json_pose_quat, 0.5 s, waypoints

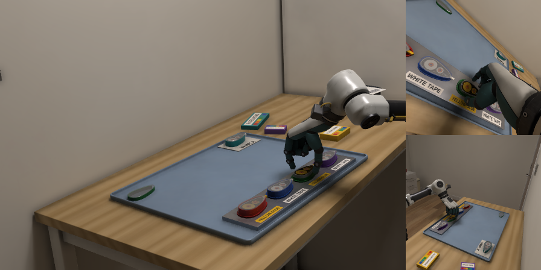R 378 -349 43, 0 0 -100, 34 -94 0, 30, tips 15 16 124, 15 78 126, 6 44 73, -10 41 62, -21 38 57. Base. Camera 1170 617 546, -45 -84 -31, -86 50 -8
{"arm": {"position": [0.378, -0.349, 0.043], "rotation": [0.002, -0.985, -0.175, 0.000], "gripper": 0.030, "thumb": [0.015, 0.016, 0.124], "index": [0.015, 0.078, 0.126], "middle": [0.006, 0.044, 0.073], "ring": [-0.010, 0.041, 0.062], "little": [-0.021, 0.038, 0.057]}, "base": [0.000, 0.000, 0.000]}

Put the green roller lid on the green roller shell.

{"arm": {"position": [0.394, -0.402, 0.066], "rotation": [0.002, -0.988, -0.156, 0.002], "middle": [0.006, 0.044, 0.074], "ring": [-0.010, 0.041, 0.065], "little": [-0.021, 0.039, 0.059]}}
